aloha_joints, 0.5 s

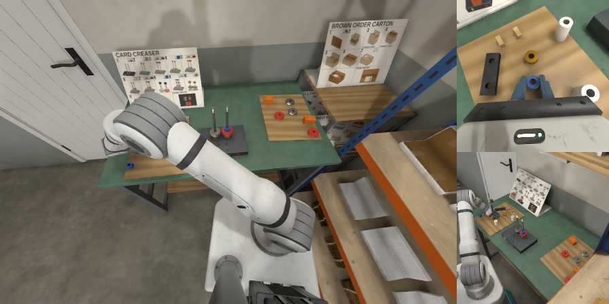R joints -71 49 86 -51 55 -60, 399 546 27, 62 -17 -77, -25 -97 1, 27. Torso joints 449. Base. Camera -8 156 646, 53 5 -85, 9 -100 0
[-1.240, 0.858, 1.495, -0.898, 0.961, -1.051, 0.24, 0.449, 0.000, 0.000, 0.000]

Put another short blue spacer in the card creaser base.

[-1.220, 0.745, 1.549, -0.862, 1.006, -1.098, 0.01, 0.449, 0.000, 0.000, 0.000]
